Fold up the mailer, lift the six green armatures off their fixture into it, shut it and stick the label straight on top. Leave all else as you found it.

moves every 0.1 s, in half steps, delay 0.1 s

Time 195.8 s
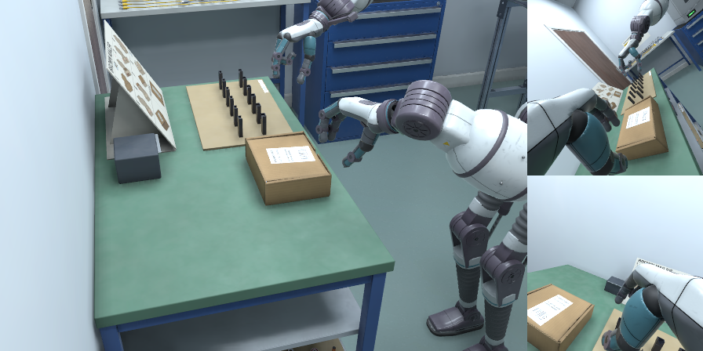C533 R520646599480588457412464467038t521518653i522598655m509555592e609596731 L543648500464591521551538423058t521481654i534402655m509402655e673653452

hold
hold
L502500497
R502500497 L502500497
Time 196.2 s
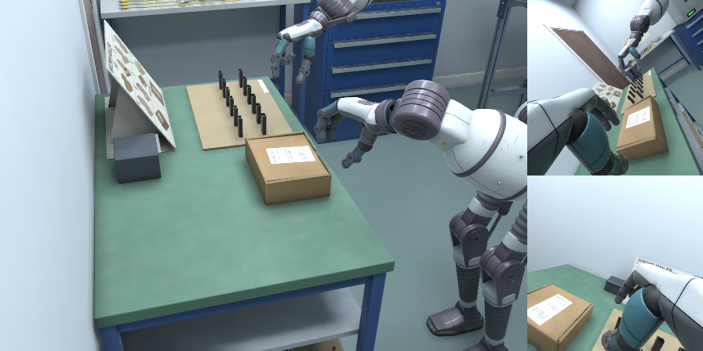C533 R520646599480588457412465467038t521518653i522598655m509555592e609596731 L543648500465591521551538423060t521482654i534402655m509402655e673653452

hold
R501502498 L500502500
hold
hold
hold
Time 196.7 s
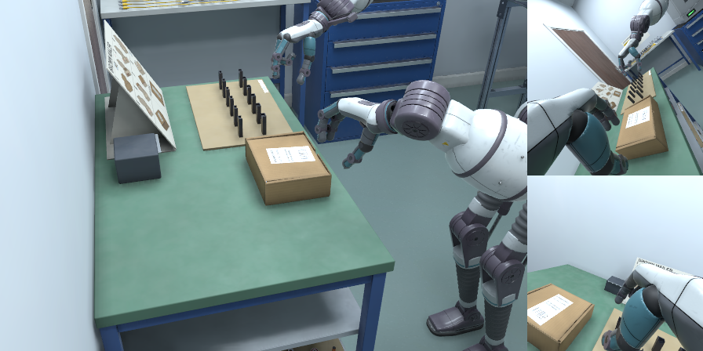C533 R520646599480588457412465467038t521518653i522598655m509555592e609596731 L543648500465591521551538423060t521482654i534402655m509402655e673653452

L490506525493510490500t500497500
L481514550486522482500t500492499i500503499m500503499
L471518571482528477500t500497500i500502500m500502500
L471526575480530476500t500496500i500504500m500505500
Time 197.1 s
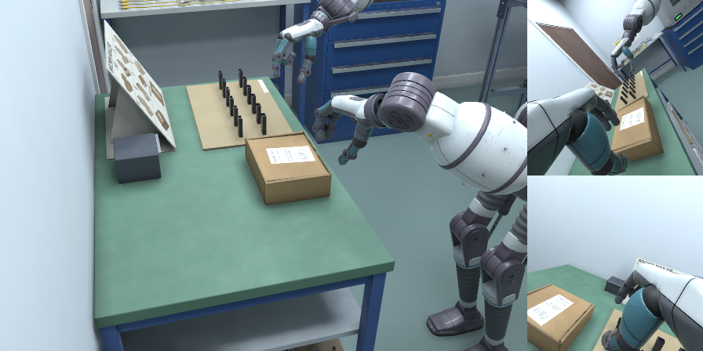C533 R520646599480588457412465467038t521518653i522598655m509555592e609596731 L541651508476595517545527415053t521476653i534404654m509404654e662649454

L470528582480530476500t500497500i500504500m500504500
L470532587480528476500t500495500i500506500m500506500
L468542595482524480500t500493500i500508500m500507500
L466548601484520484500t500495500i500509500m500509500
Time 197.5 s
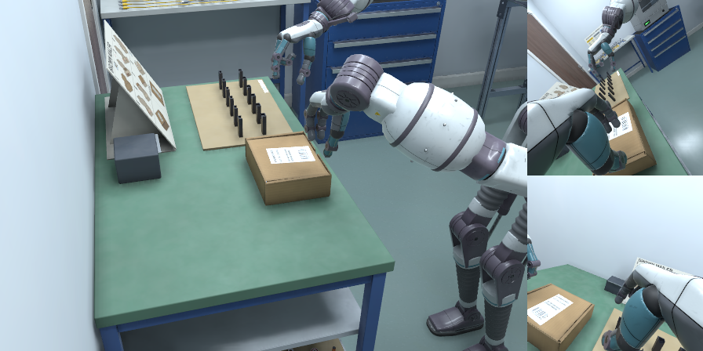C533 R520646599480588457412465467038t521518653i522598655m509555592e609596731 L535658524494600508530509405041t521472653i534410654m509410654e642644463

L468552603491514489500t500496500i500510500m500510500
L471550595t500496500i500505500m500505500
L477552577498502499500t500496500i500504500m500504500
L483554557t500496500
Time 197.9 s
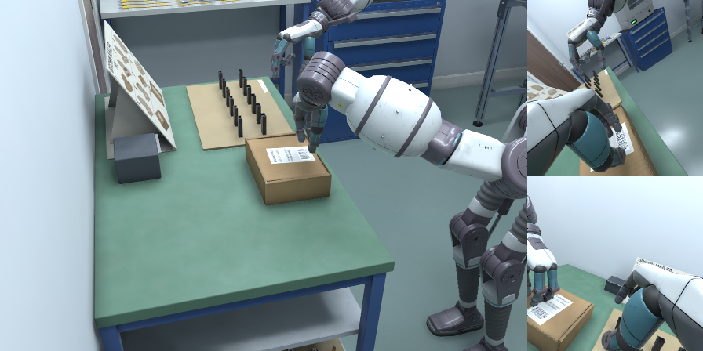C533 R520646599480588457412465467038t521518653i522598655m509555592e609596731 L530668543500600503524503403027t522467653i534419655m509419654e631645476

L491546530t500494498i499503499m500503499
L496538512t501488497i499506499m499506498
L500522500t500499500i500500501m499500500
Lt500498500i500501500m500501500
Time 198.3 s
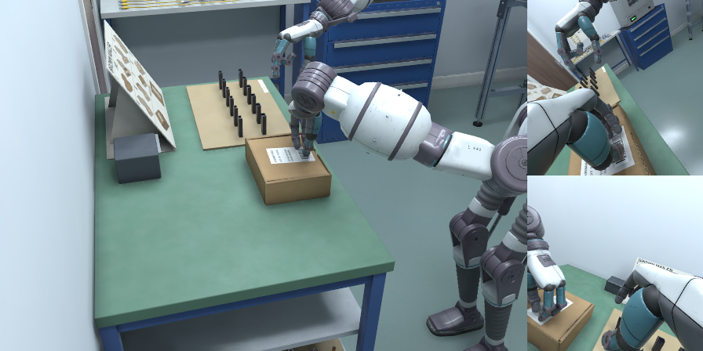C533 R520646599480588457413464467038t521518653i522598655m509555592e609596731 L528674547500600503524503403015t522459652i533424654m508424653e631647479

Lt499505502i501497501m501497502
L496512499t500506502m501498501
L481512496t500506502i500498500
L464512491t500506502m500499500
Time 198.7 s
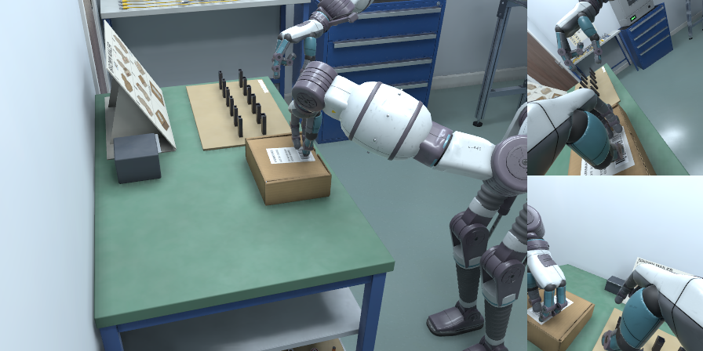C533 R521646599480588457412465467038t521518653i522598655m509555592e609596731 L528674547500600502524502403019t524460653i534421655m509421654e630646480

L452512488t497507502
L448514487t494507501
L446514486t492507501
L448514487t490506501
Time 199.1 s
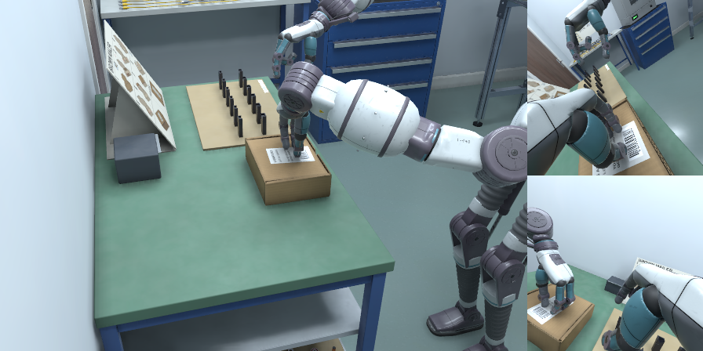C533 R521646599480588457412464467038t521518653i522598655m509555592e609596731 L519674545500600503524502403021t527462653i533421654m509421654e624642484

L448516487t489506501
L451516487t489505501
L465516490t488505500
hold
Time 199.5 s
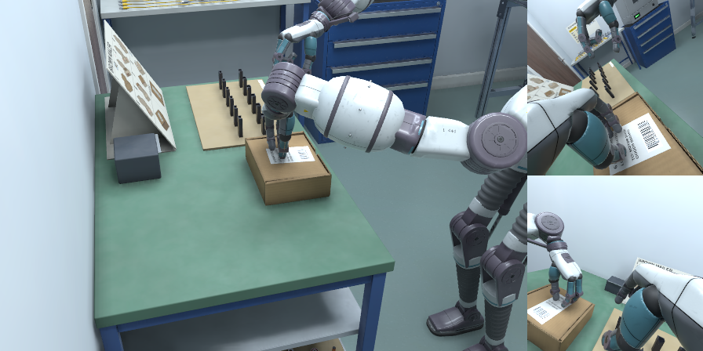C533 R521646599480588457412465467038t521518653i522598655m509555592e609596731 L511674544501600502524502403023t524464654i533421654m509421654e618637488

L494518495t489505500
L495514494
L495490489t489504500
L498462482t490507500i500498500m500498500
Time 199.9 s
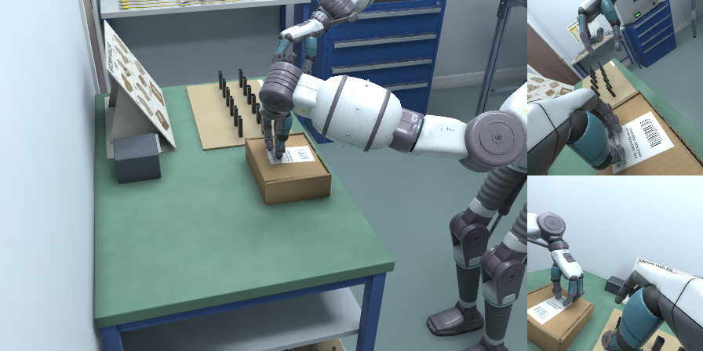C533 R521646599480588457412465467038t521518653i522598655m509555592e609596731 L510673543500600502525502403024t517465653i533421654m509421654e618637487

L508432461505500506500t497508500i500495500m500495500
L523416440506496509500t506499500i500499500m500499500
L543428420511492513500t508499500i500497500m500497500
L551440409513490517500t506497500i500499500
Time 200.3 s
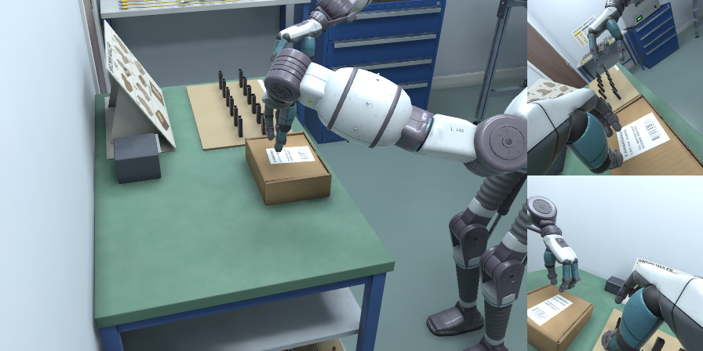C533 R520646599480588457412464467038t521518653i522598655m509555592e609596731 L514659533494600506527507404031t518469653i533418654m509418654e623636477

L554458401515488521500t503503500i500495500m500495500
L554468398518486523500t501500500i500499500m500499500
L560482396520484524500t501503500i500496500m500496500
L562488394518484526500t501501500i500499500m500499500
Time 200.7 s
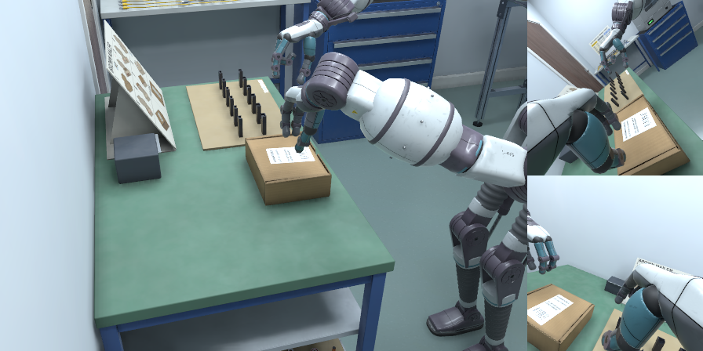C533 R520646599480588457412465467038t521518653i522598655m509555592e609596731 L524651514477596515533522408036t521470653i533414654m509414654e643644462

L564494394517484527500t500504500i500496500m500496500
L559498402517484524500t500507500i500493500m500494500
L540504435511490515500t500510500i500490500m500490500
L514504473t500509500i500491500m500491500
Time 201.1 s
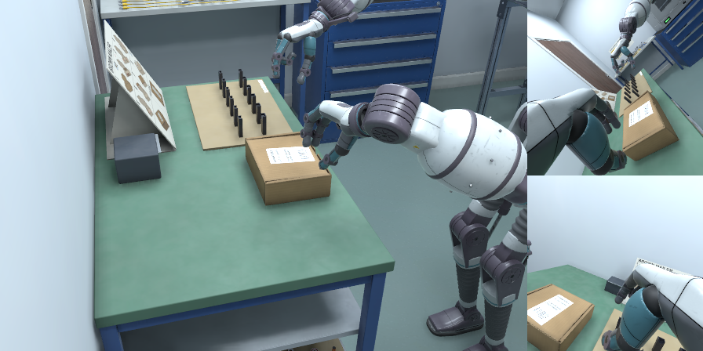C533 R521646599480588457413464467038t521518653i522598655m509555592e609596731 L534649495460589522538537415051t521477653i533406654m509406655e664651454

Lt500506500
hold
hold
hold
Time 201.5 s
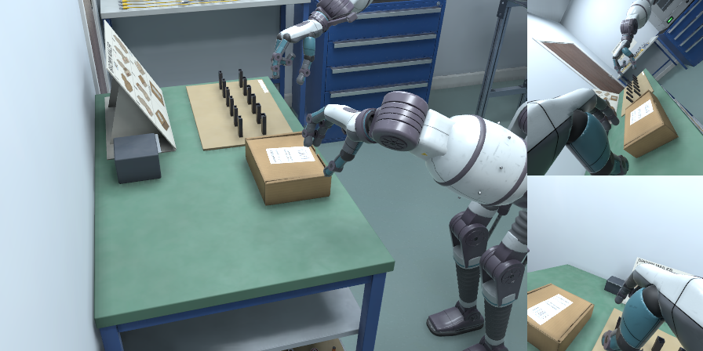C533 R520646599480588457412465467038t521518653i522598655m509555592e609596731 L534650495460589522537537415062t521483653i533401654m509401655e665651454

hold
hold
hold
hold
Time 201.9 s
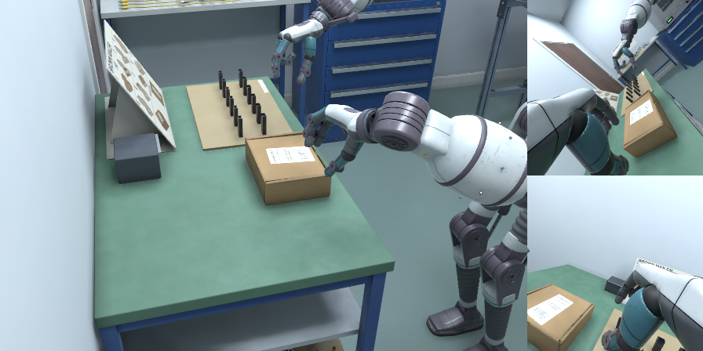C533 R520646599480588457412465467038t521518653i522598655m509555592e609596731 L534650495460589522537537415062t521483653i533401654m509401655e665651454

hold
hold
hold
hold
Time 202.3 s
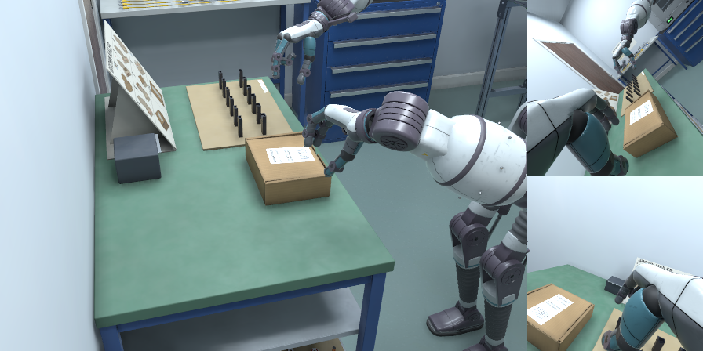C533 R520646599480588457412465467038t521518653i522598655m509555592e609596731 L534650495460589522537537415062t521483653i533401654m509401655e665651454

hold
hold
hold
hold
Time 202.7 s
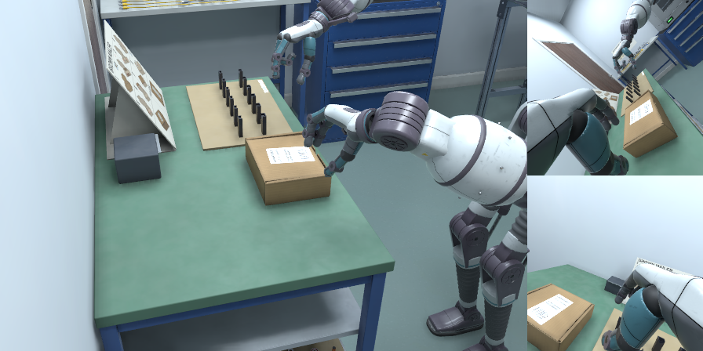C533 R520646599480588457412465467038t521518653i522598655m509555592e609596731 L534650495460589522537537415062t521483653i533401654m509401655e665651454

done
